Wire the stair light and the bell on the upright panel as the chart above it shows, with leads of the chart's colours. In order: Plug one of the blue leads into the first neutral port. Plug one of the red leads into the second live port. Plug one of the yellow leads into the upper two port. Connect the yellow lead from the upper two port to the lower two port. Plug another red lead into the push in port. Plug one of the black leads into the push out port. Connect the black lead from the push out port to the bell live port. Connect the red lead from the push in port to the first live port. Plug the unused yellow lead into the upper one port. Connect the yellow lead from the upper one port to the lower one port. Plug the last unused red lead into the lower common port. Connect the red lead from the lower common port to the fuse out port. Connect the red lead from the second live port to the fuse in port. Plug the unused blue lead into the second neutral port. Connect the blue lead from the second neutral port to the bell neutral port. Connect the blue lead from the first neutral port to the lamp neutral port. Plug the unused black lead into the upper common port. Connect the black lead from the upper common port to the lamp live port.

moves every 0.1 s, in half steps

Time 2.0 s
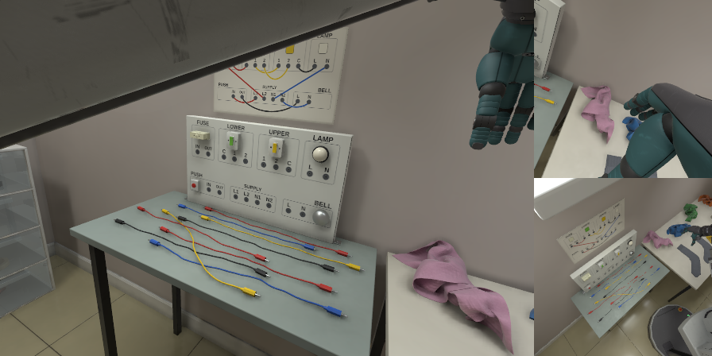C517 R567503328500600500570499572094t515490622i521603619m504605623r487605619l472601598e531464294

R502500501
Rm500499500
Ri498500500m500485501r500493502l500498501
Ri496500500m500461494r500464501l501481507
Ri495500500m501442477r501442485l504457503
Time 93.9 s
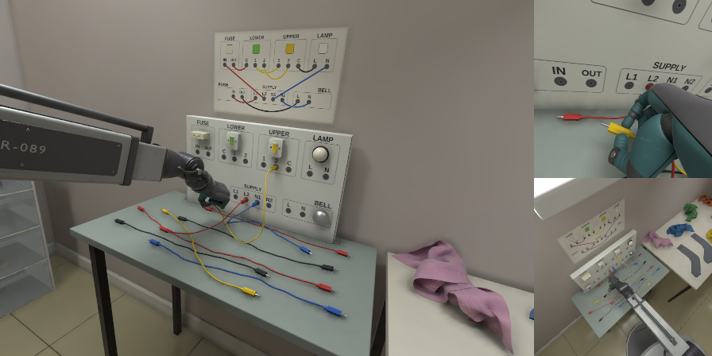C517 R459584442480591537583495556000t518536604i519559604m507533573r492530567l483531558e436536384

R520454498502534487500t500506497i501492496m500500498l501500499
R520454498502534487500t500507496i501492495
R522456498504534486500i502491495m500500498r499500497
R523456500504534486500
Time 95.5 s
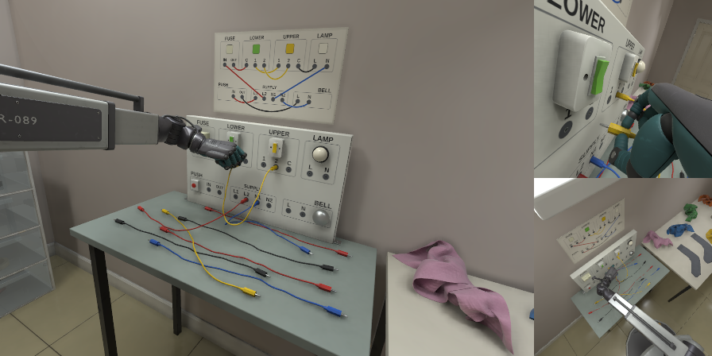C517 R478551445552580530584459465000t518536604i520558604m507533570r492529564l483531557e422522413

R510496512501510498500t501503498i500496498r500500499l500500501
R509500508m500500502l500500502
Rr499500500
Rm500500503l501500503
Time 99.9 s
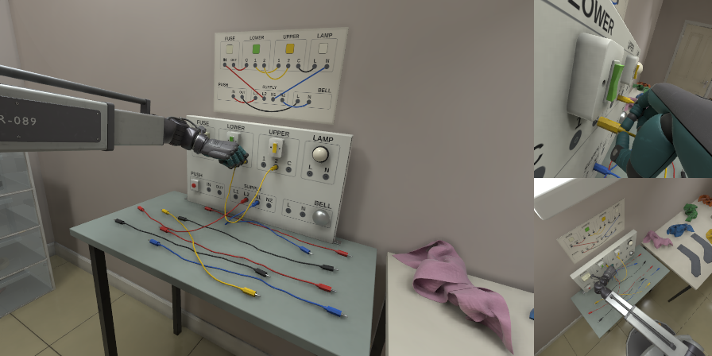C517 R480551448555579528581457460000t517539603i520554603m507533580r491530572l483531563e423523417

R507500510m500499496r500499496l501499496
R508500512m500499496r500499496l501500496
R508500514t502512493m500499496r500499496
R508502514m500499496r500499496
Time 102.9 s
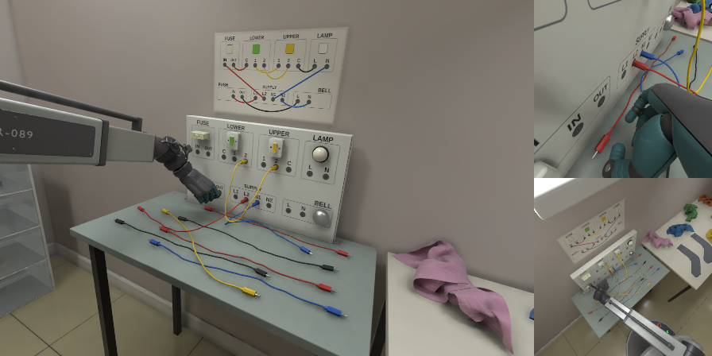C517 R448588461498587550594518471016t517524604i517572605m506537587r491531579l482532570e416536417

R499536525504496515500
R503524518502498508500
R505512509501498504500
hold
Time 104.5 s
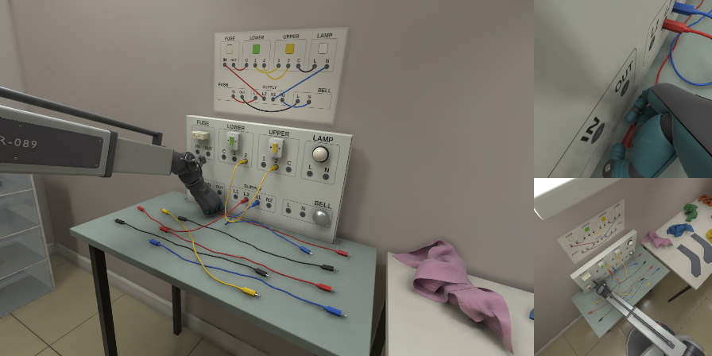C517 R450599470480577561588542476016t517524604i517572605m506537587r491531579l482532570e427544420

R500510492
R496504487
R492502479
R488502474i499501501
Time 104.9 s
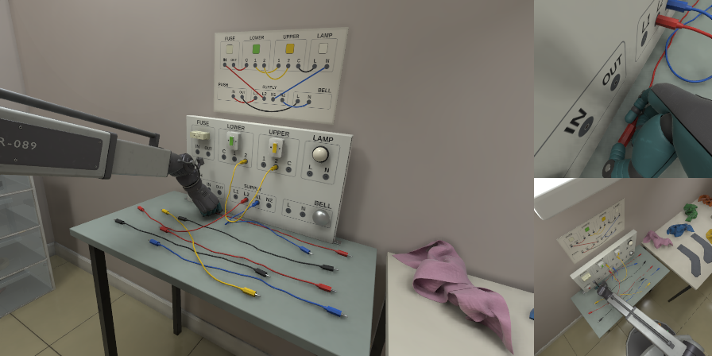C517 R448600467480577561588542476016t517524604i518571605m506536587r491531578l482532570e426545418

R487502470r500501499
R485502469i499502501
R488502472
R490502480
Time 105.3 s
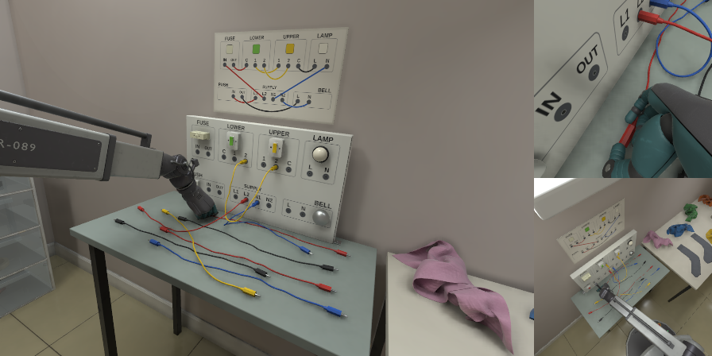C517 R445600461480577561588542476016t517524604i517571605m506536587r491532578l482532570e423545412

R498492492
R502482501i499502501
R502472499
R499468496i500499499
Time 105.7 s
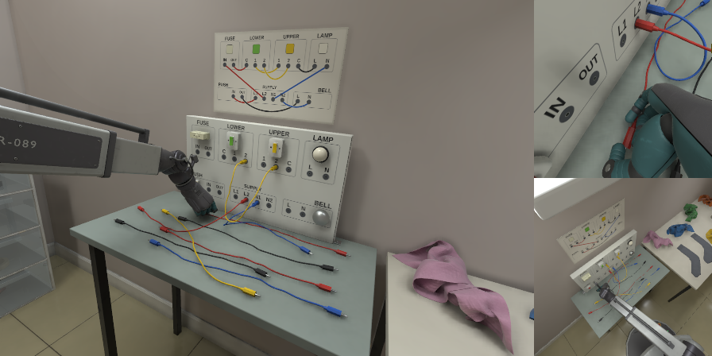C517 R445595460480577561588542476017t517524604i517573606m506537587r491532578l482532570e422542410

R499480496i500499499r500499500
hold
hold
R501492496500496500500t500501500i500498500
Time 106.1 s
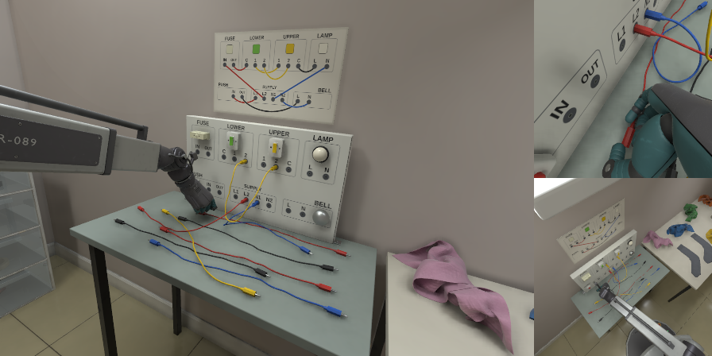C517 R445593460480577561588542476016t517524604i517572605m506537587r491531579l482532570e422540410

R502484491499492498500t500505500i501495500
R505484488500486494500
R507486488502480491500t500502499i500498499r500500499
R509488487502474491500t500505498i500495497m500499497r500499497l501500498
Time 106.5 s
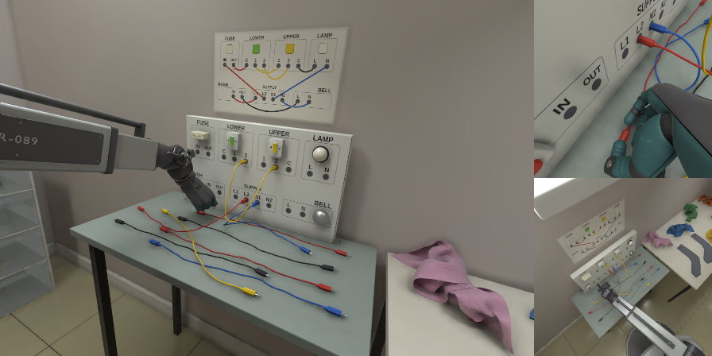C517 R445590457476578558592537488010t517528603i518568605m506537587r491531578l482532570e423537406

R512488484499470490500t500499500i500499500m500500501r500500499l501500500
R516490483499470488500t500501500i500497500m500499500
R516494485501468487500t500505499i501493498m500499497r500499497l501500498
R517496487501468487500t500500501i500499500m500500501r500501500l500501501
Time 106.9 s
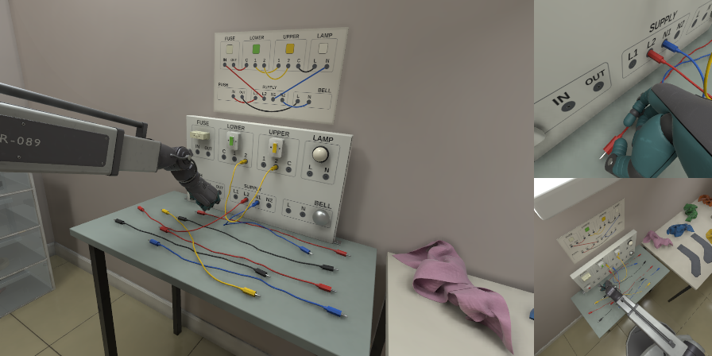C517 R448588454471580552595529510003t517531603i518563603m507535584r491531577l482532569e427537400

R517498487501468487500i499503501r500500501
R519500486501468487500i499505502
R517502487501468487500
R518502489501468487500t500499500
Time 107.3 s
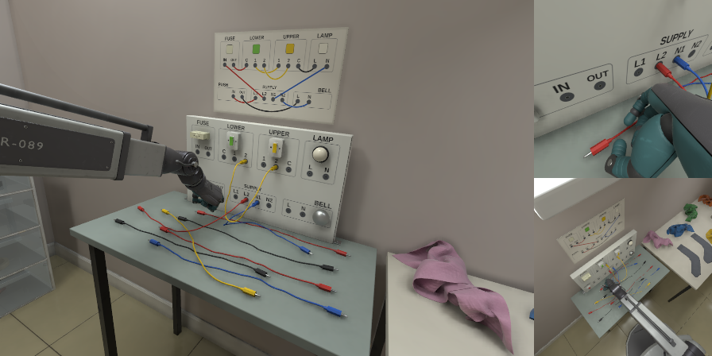C517 R451589451467584544592519533008t517529604i518567605m507536587r491531579l482533570e432537395

R514504492501468489500r500500499
R512508492501468489500
R511512495501470489500
R508512498499474490500
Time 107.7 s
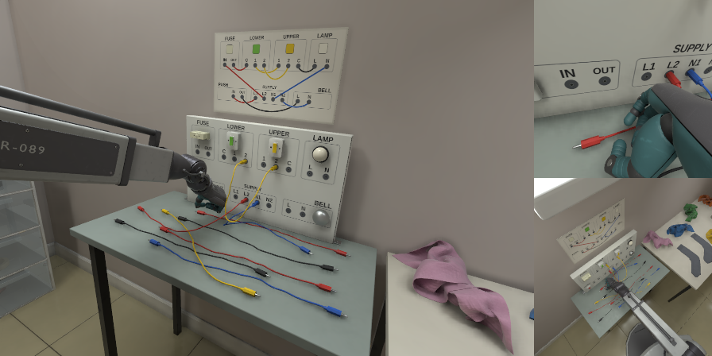C517 R453591449465586537584511554008t518528604i518567605m507536587r491531578l482533570e438540392

R504512501500480492500
R501512504501486496500
R499512504499492498500
R501508502499496498500
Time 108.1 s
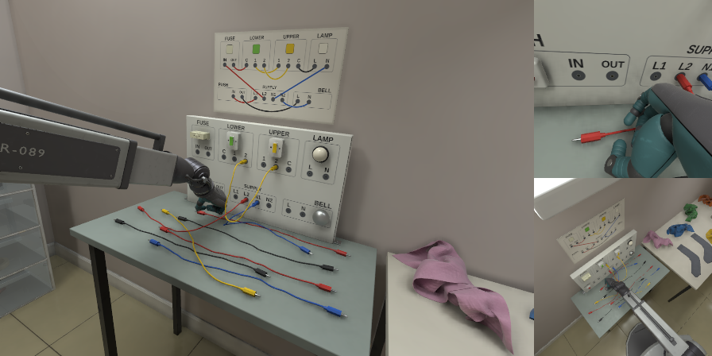C517 R453593450465588533579509561008t518528604i518567605m507536587r491531578l482533570e439542392

hold
hold
R499500504500496500500
R495502510500490500500t500501500
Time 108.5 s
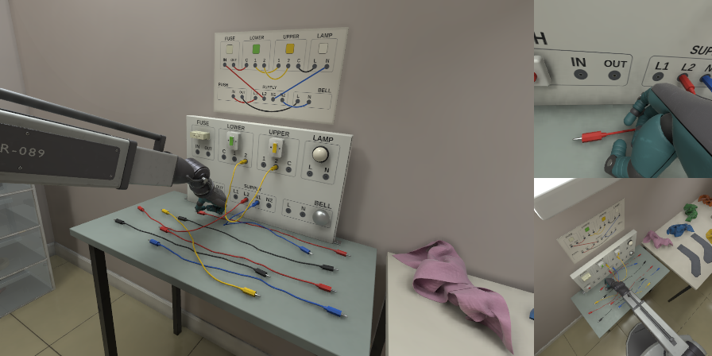C517 R452593451465588532577508563008t518528604i518567605m507536587r491531578l482533570e440542393

R491504513500486500500
R491506513500482500500
R489508513501476502500
R489510513501474502500
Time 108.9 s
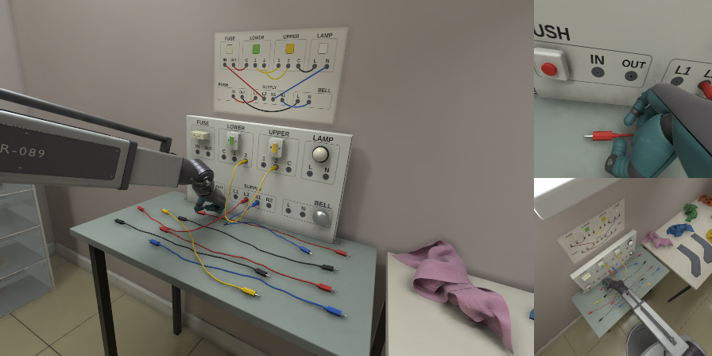C517 R450595453460588526566508574008t518529604i518567605m507536587r491531578l482533570e442544396

R489510513500474500500
R490512515500476500500
R490520515500482500500
R489524513500490500500
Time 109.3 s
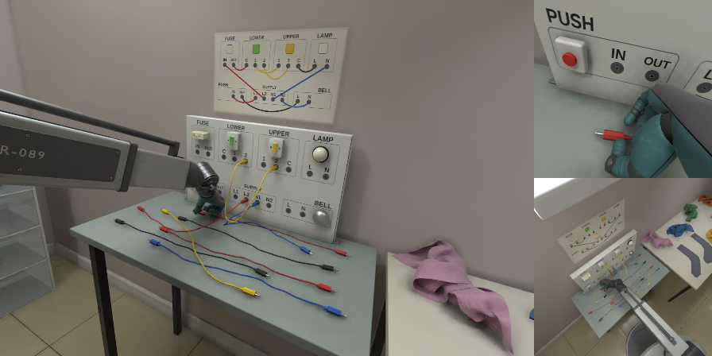C517 R447599456457588519554508584008t518529604i518567605m507536587r491531578l482533570e445546400

R492524509
R495520505
R499518502
R500514500t500501500i500499500
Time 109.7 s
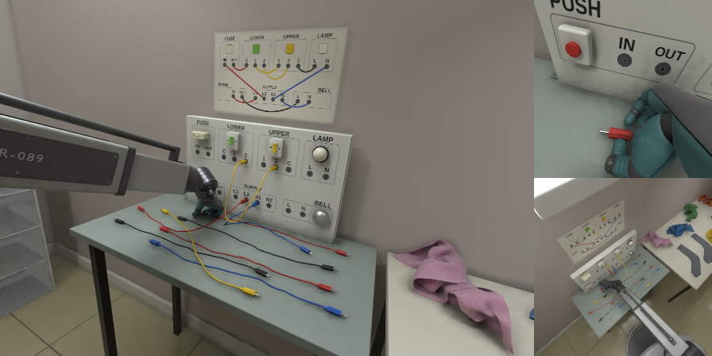C517 R446602458457588520554507584007t518529604i518565603m507536587r491531578l482533570e444550402

Rt500505500i500497501
R499512498
Ri500497502
Ri500498502
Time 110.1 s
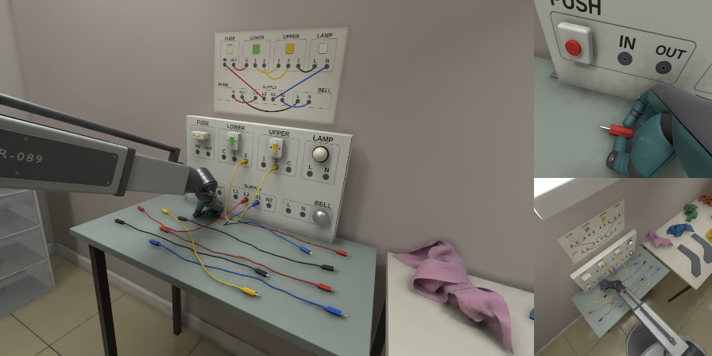C517 R446603458457588520554507584000t518533604i519561602m507536587r491531578l482533570e444551402

Rt499502500i500497501
Rt499503500i500497501
Rt500501500i500499501m500500499
Rt500505498i501496499m500499497r500499496l501499498
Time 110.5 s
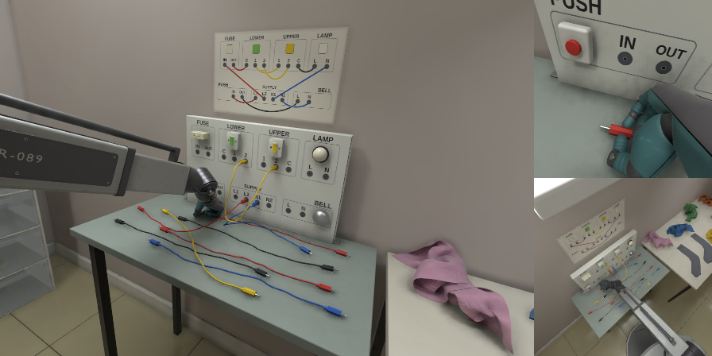C517 R446603458457588519554507584000t518534604i519559603m507536587r491531578l482533570e444551402

Rt500508496i501493497m500498496l501499496
Rt500508496m500498496r500499496l502499496
Rt500508496i501493497m500498496r500499496l502499496
Rm500498496r500499496l502500496
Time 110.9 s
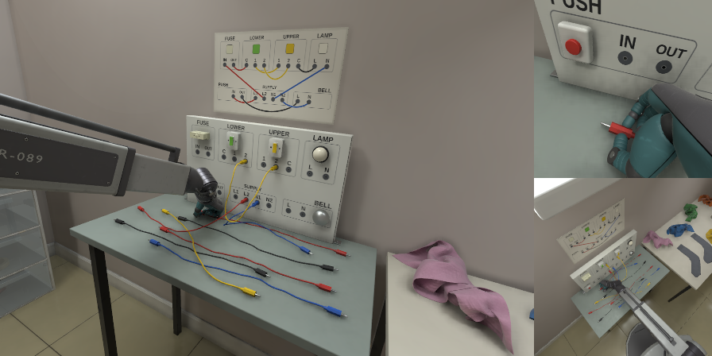C517 R446603458457588519553508584000t519536603i519558602m507534582r492530574l483531565e444551402

Rm500498496r500499496l501499496
Rm500499496r500499496l501499496
R502506499m500499496r500499496l500499496
R502500501m500499496r500499496
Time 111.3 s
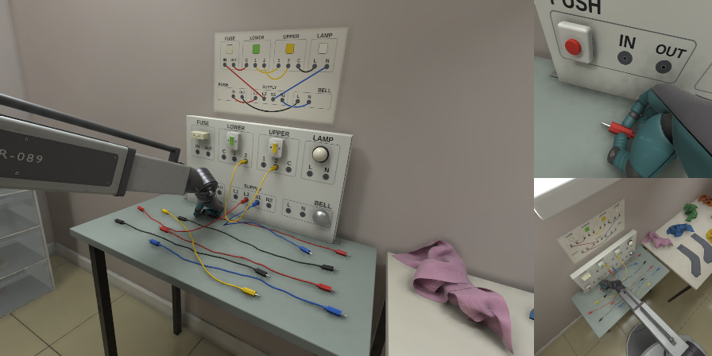C517 R446603458457588519553508584000t519536604i519558602m507532577r492529570l484530560e444551402

R502494501t499508496m500499496r500499496l500500498
R502488501500500500500i501492497m500500496r500500496l500501498
R502482499500502500500t499505497i501494498r500500496
R502478499499506502500t500503498i501496498m500501498
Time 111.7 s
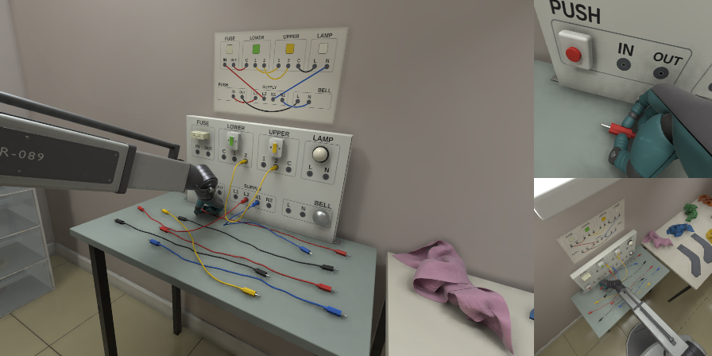C517 R446600458457588520554508583000t518536604i519559604m507532573r492528566l483531557e444549402

R499476498500512506500i501496498r500501498l501500501
R499478498498518509500m500501500l501500502
R498480499497524511500m500501501l501500503
R498480499496530514500
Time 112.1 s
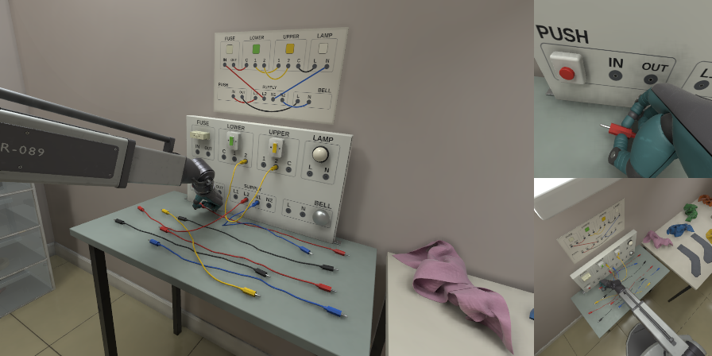C517 R445595458454585525566514574000t518536604i519559604m507533573r492529566l483531558e442544401

R495482497496534516500
R495484497496536516500m500500501r500500499
R496484499496534516500t500505497i501494497m500500499r500500498l500500501
R496486499496534516500t500504498i501495498
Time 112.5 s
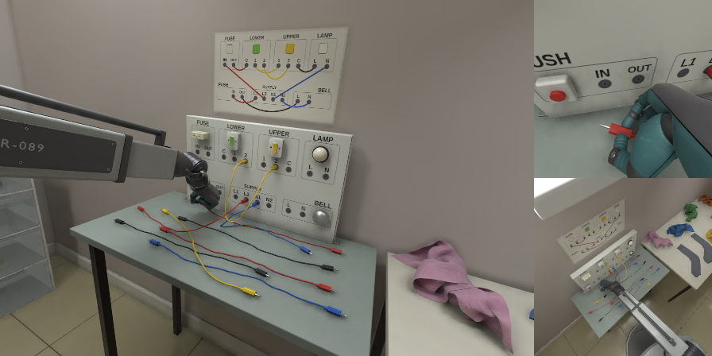C517 R443591458452580535580525554000t518536604i519559604m507533573r492529566l483531558e437541400

R495490497496536516500t500505497i501494497
R495490497494536516500t500504498i501495498m500500499r500500497l501500500
R496490499495534518500t500505497i500495497
R496490501496534516500t500504498i500496498
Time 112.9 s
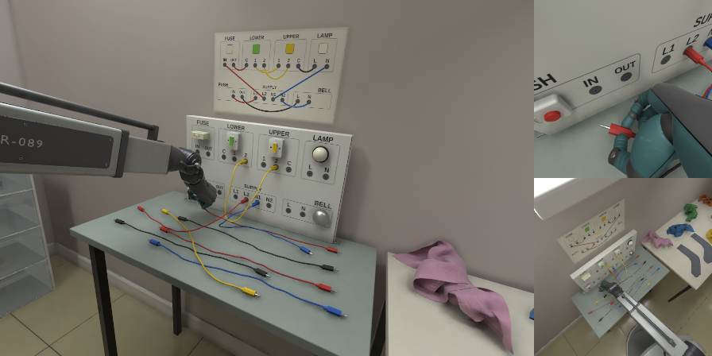C517 R442589458453576545588537530000t518536604i519559604m507533572r492529565l483531558e433538401

R496490501496534516500t500504497i500495497r499500499
R497492503496534516500t500504498i501496498m500500501l500500502
R497492503496534516500i501495498
R497492503496534516500m500500502
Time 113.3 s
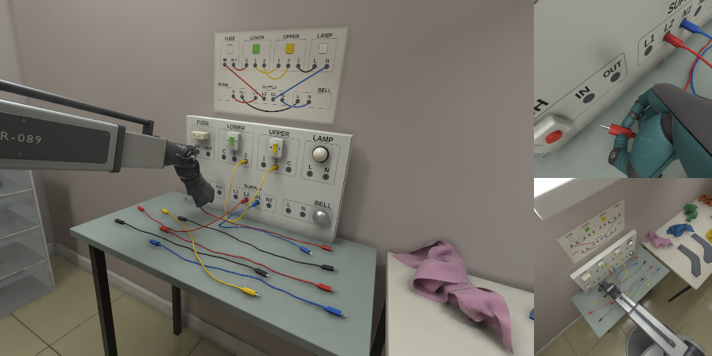C517 R441587459457572555588548506000t518536605i519559604m507533572r492529565l483531558e429535403

R497492505496536516500r500501500l501500502
R498494507496536516500
R500494508496534516500
R503496512494532516500
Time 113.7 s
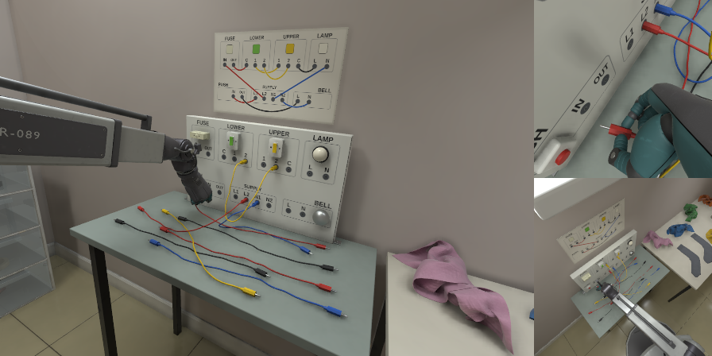C517 R441585461464569563580558482000t518536605i519559604m507533573r492530567l483531559e427533407

R504496513496530516500
R504496515498526513500
R506498515496520509500
R508498514498514507500
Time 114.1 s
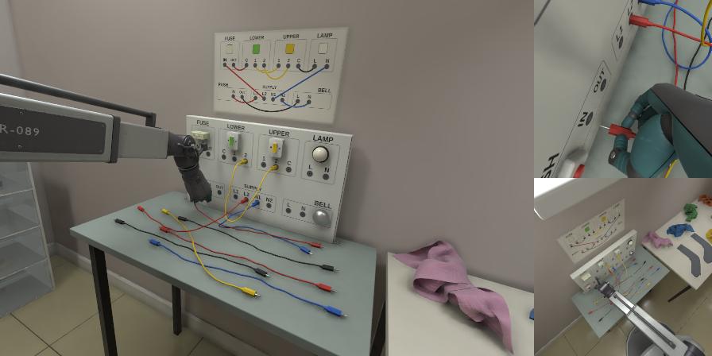C517 R442585464470568567570564467000t518536605i519559604m507533573r492530567l483531559e427531413

R506498513
R504500505
R502500499500500500500
R502500499
hold
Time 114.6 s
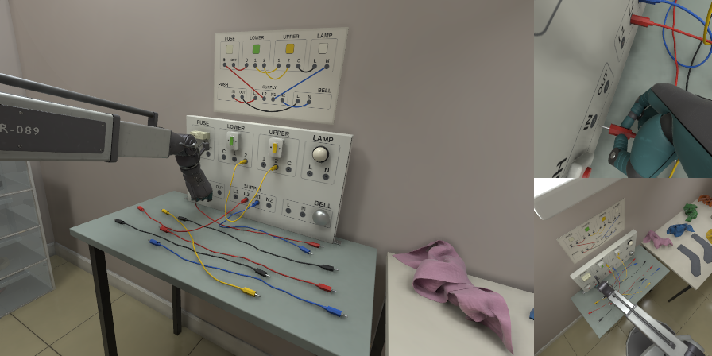C517 R442585465471567568569564466000t518536605i519559604m507533573r492530567l483531559e428531415

R502500501499504502500
R504500505493512504500
R505498509489514505500
R507500510493508504500
